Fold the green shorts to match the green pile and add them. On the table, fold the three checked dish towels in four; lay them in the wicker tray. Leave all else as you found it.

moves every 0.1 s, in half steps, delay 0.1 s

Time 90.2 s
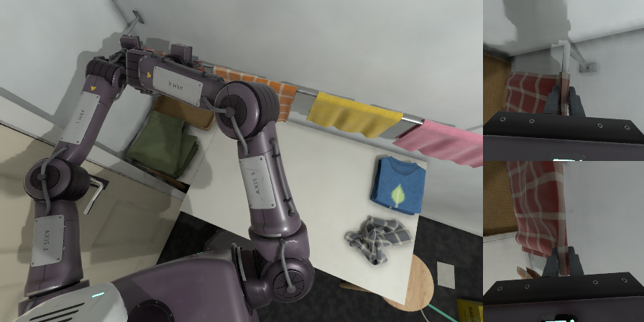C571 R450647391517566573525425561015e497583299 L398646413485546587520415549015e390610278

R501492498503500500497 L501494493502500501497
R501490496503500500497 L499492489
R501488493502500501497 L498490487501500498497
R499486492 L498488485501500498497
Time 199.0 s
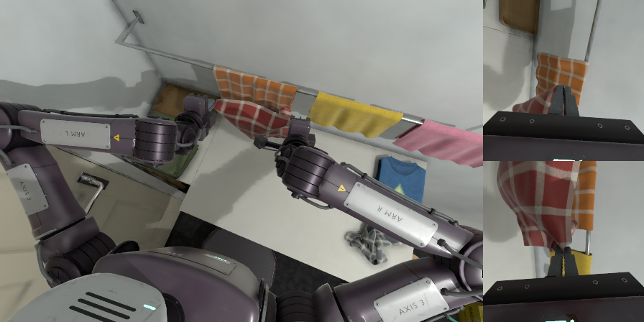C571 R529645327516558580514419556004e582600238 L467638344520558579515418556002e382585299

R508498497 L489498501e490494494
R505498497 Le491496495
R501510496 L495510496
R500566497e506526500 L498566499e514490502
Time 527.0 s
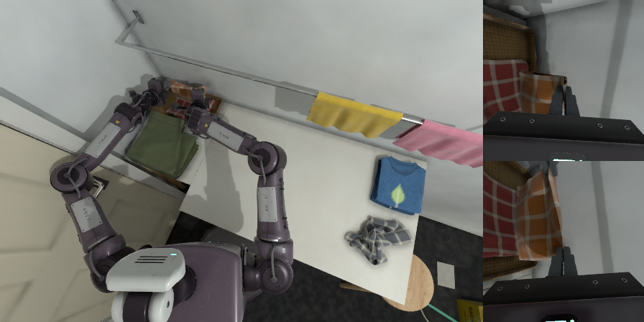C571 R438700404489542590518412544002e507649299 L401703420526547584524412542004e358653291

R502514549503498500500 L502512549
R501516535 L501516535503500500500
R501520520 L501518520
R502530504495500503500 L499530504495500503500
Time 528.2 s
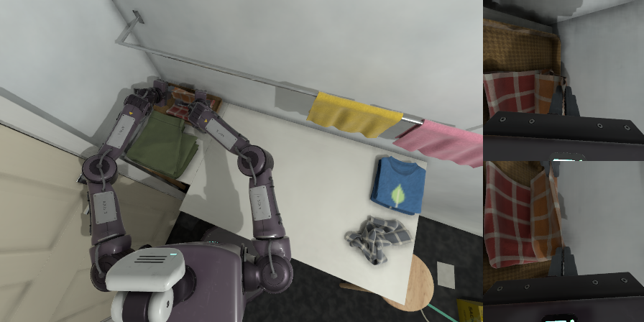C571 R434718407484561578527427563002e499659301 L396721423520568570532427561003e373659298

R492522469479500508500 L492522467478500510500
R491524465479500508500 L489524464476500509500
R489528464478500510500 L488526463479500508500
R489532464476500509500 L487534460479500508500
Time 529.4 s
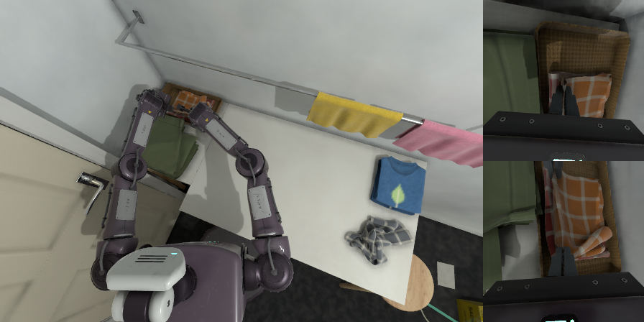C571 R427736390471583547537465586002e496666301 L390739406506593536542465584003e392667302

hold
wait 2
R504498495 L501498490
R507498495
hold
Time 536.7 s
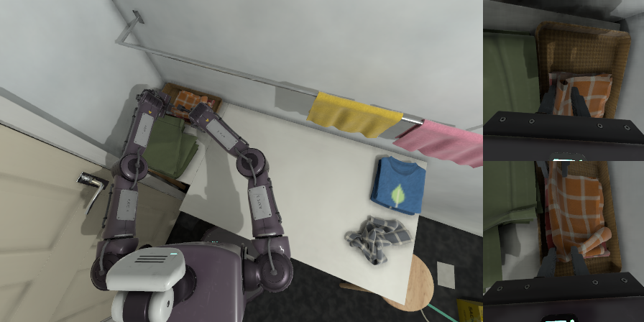C571 R427736390471584547536465586026e496666301 L390739406506593535542466584026e392667302

R513470482 L499468480
R510466479e518478500 L501462477
R509464481 L501460477
R507462482 L503462479
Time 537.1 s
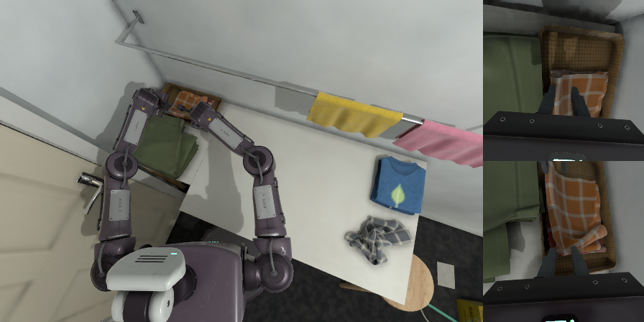C571 R429731387471583547537465586026e502662301 L389733404506593536542465584026e387659301

R506462484 L504464480e491486498
R505464486 L507464482e496490499
R503470487 L506472484e501492498
R502476491 L506482487
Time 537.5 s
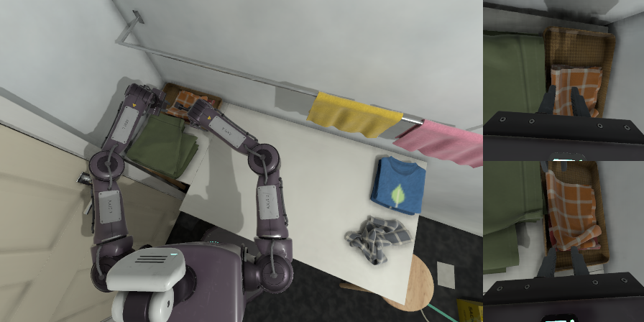C571 R430723384471584547536465586026e506658301 L390725401506593536542465584026e381653299

L502490491
hold
hold
hold
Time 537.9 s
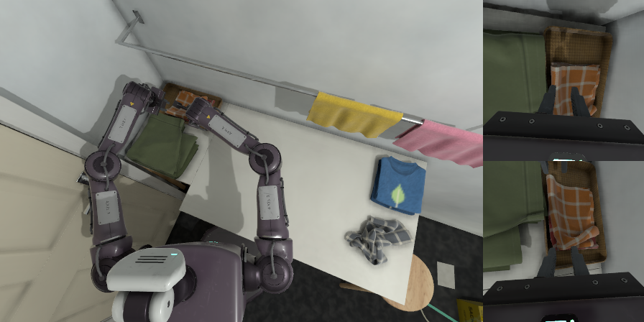C571 R430720383471584547537465586026e506656301 L390723400506593535542466584026e381651299

hold
hold
L502498491
L504498490
hold
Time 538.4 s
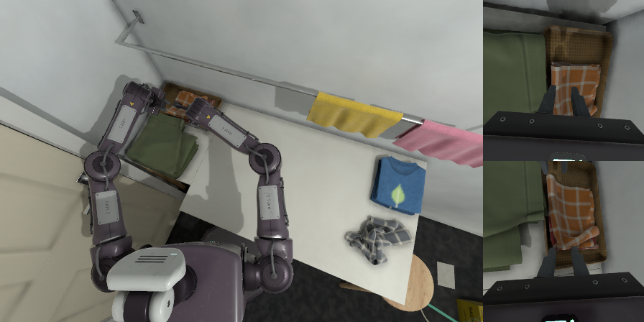C571 R430720383471584547536465586026e506656301 L390723400506593535542466584026e381651298

hold
hold
R517492483497508503504 L514492483500496497500
R533486468495516503511 L529484472500492494503
R549482456492522503500 L541476462497488492500
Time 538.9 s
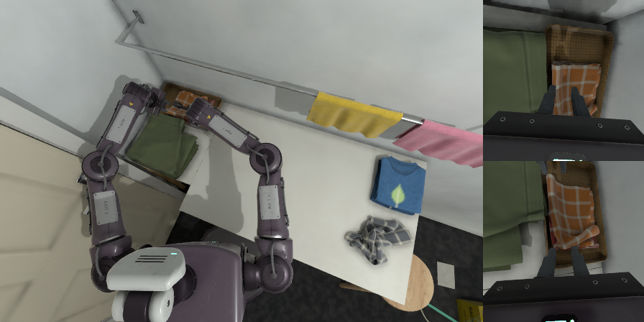C571 R431720382471584547539466586026e508656301 L392722399506593535540465585026e379650298

R559482445489528504513 L551472454496486489505
R563482443488530505500 L555474452496486489500
R563484440488530505507e548488491 L553476451496486489507
R565488440486530504500e547490488 L553480451495486488500
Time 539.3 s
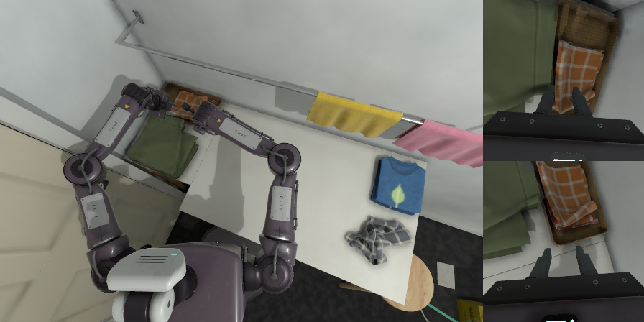C571 R443716371478586546556473578043e521655299 L402717390510593534529464589031e372645295

R565488440486530504507e549486484 L553482448495486488500
R565488440486530504500e547464477 L554484447496488489500
R570488439486530504507e548450470 L554486447498488490504
R571488437488530505500e547448464 L553486445497488492500
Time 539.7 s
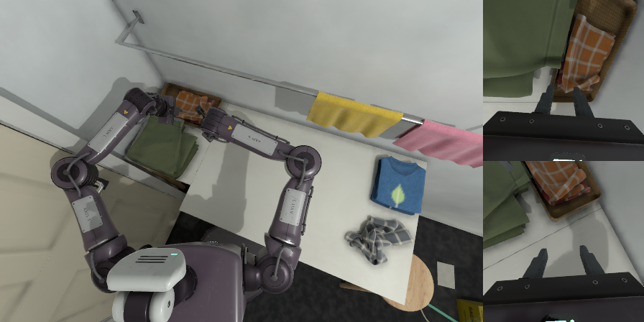C571 R457713358485590542574482565057e533650295 L414713379515593533516465592033e366643292

R569490436488530505507e545448460 L553486443495490490500
R571492437486530504500e541448456 L553488440496490489500
R571492437486528504507e539452452 L551490438498488490504
R572492436486528504500e545462449 L551492436497488492500
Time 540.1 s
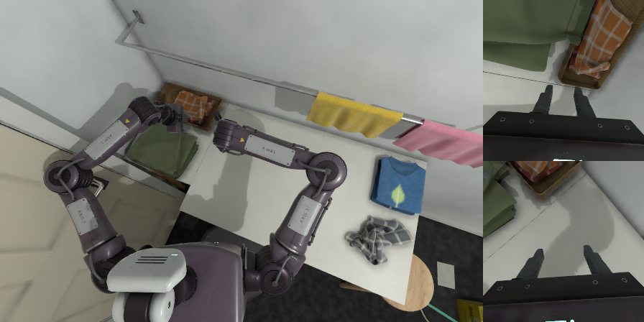C571 R473711345490593536587490548071e544638285 L425710367518593532506466594037e362643290

R575492435486530504507e546476450 L552492434495490490500
R575494435486530504500e549492450 L554494433495490490500
R571496437489528504503e546492447 L549494434497488492500
R557496449490522502500e535496456 L539496446498492493500
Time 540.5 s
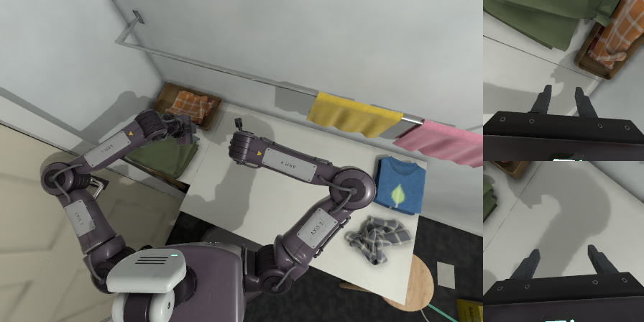C571 R489709331494596529596497528085e555632273 L437709353522592532495469595041e361643289

R540496463493516502500e525504471 L526498461500494494503
R519500482 L511500481
L502500494498500499500
R498500499498500499500 L498500499
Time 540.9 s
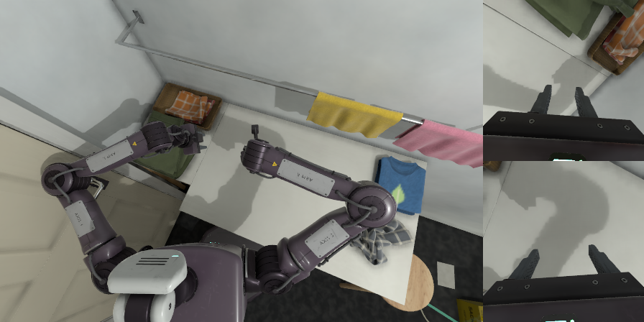C571 R498709323496597525599500516088e562633265 L443709344524592532488470595041e361643289

hold
hold
hold
hold
L498498499
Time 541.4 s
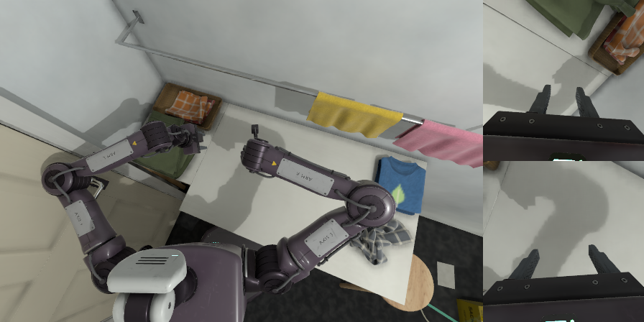C571 R498709323496597525599500516088e562632265 L443709344524592532489470595044e361643289

R496498499 L496498502
L496498502
hold
hold
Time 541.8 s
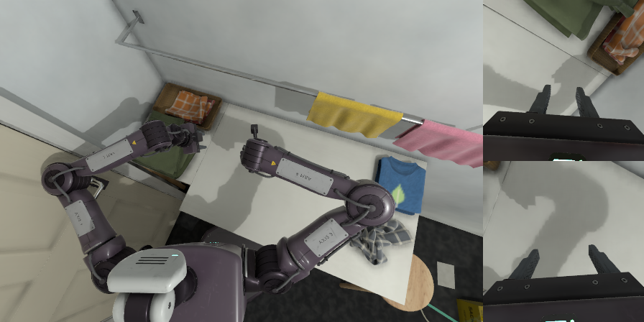C571 R498709323496597525599500516088e561632266 L443709345524592532489470595044e361643289

hold
R498500499 B500499496
B499497488
B499494477
R503498497 B499492466
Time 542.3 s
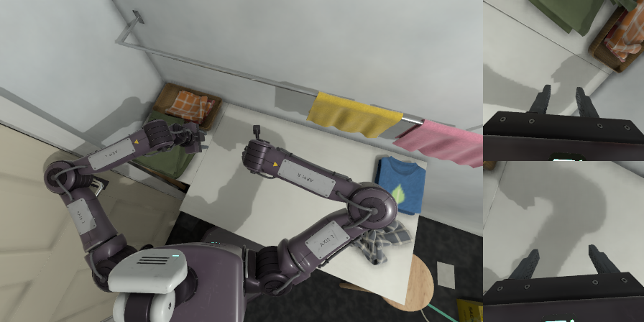C571 R501709322497597525599500513088e563632264 L447709345525592531491470595044e362643290

B498489456
B497487448
B497486441
B496484434
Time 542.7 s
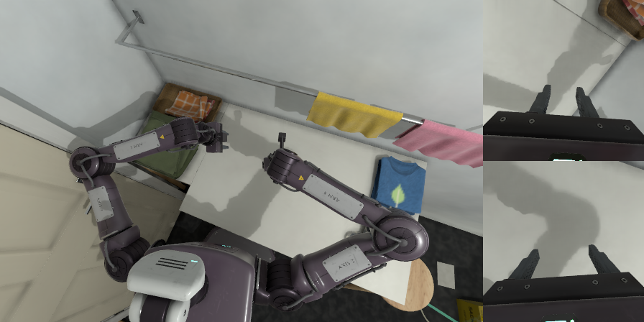C571 R522709313501597525600500499088e574632248 L472709343529592527505470595044e378643300

B496483429
B496482425
B496482423
B496481423
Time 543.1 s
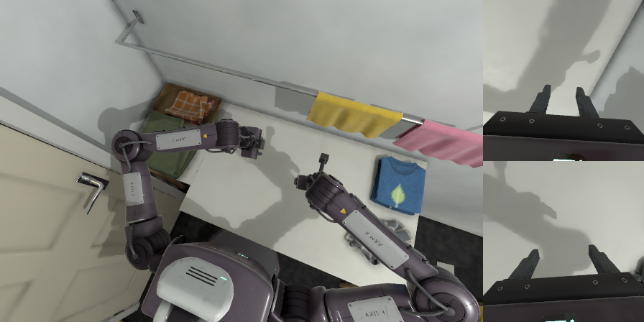C571 R551709292506597524597500477088e587632219 L509709333534592520526470592044e407643312

B496482424
B496483427
B496484432
B496485438
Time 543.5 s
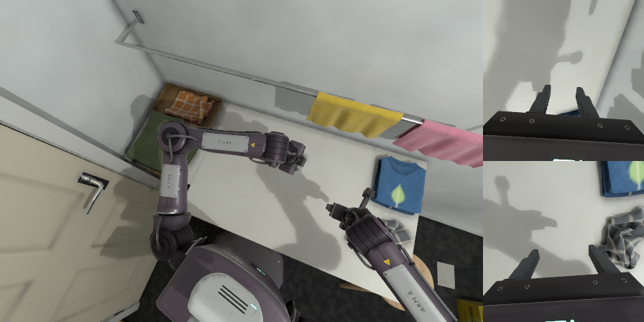C571 R575709265511597522589500455088e593632185 L544709314538592511547470583044e440643317

B497486445
B498488454
B498491463
B499494473
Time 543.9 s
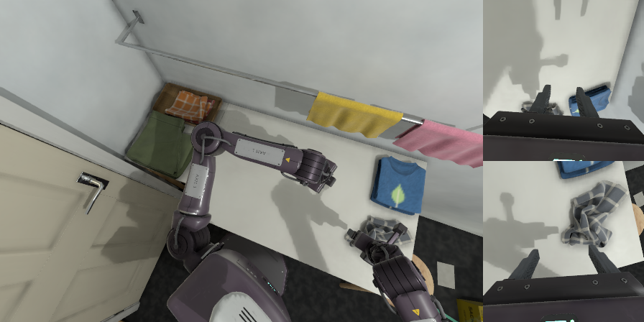C571 R588709242515597520581500441088e593632159 L565709296539592505559470575044e465643316

B499496484
B500499494
hold
hold
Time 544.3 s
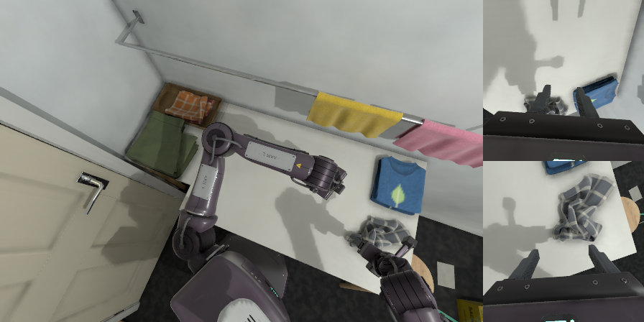C571 R591709236515597520578500438088e592632151 L570709291540592504562470572044e473643314

hold
hold
hold
hold
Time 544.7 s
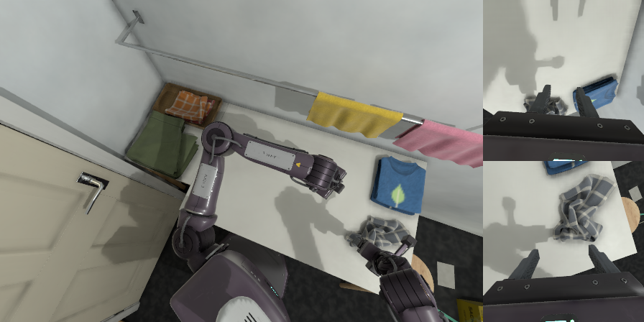C571 R591709237516597519578500438088e592632151 L570709292540592504562470572044e473643314

hold
R509496484500496500495 L499508480500498503500
R522494466501492498487 L503518457498496506497
R534492452503488500500 L510526437498496509500e549492477
R539490446503484500478 L513532427498494511500e560480465
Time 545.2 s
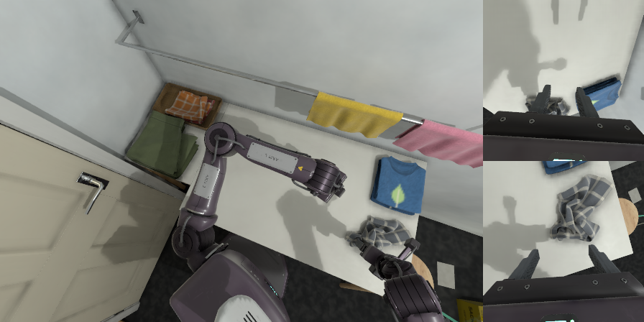C571 R593709234515597520580500440088e592634146 L570711288538593503562472574044e476643313

R536490449501484498500 L515536425497494513500e565490462
R531490455501484498489 L516536429496494510497
R526492464501486498500 L519538432496494510500
R522494469501488498497 L521538433496494510500
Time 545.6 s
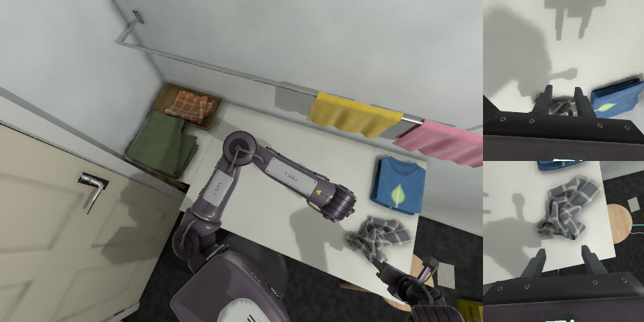C571 R602707222513596524587501451063e590642133 L574719271529596503561479577039e490641305

R521494470501488498500 L524540433498496509500e562504448
R519494472501488498496 L528540434496496507500e560500441
R517494475501488498500 L531540437496496507500e560514438
R513496479501488498500 L532540443498496509497
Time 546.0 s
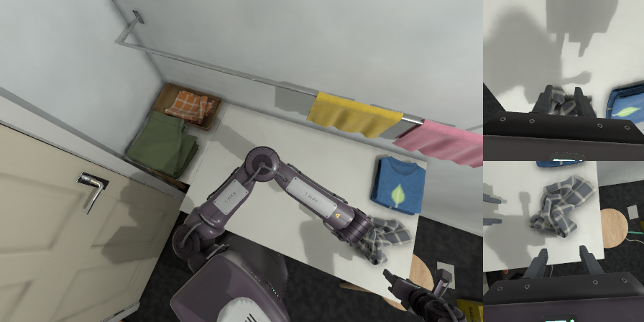C571 R607706216511596526591501459056e588647126 L580728256522598502559486580039e504643294

R506498487501492498500 L525532456498496506497
R502498494500494497500 L516520469
R498496499 L506510487500498500497
L500502497
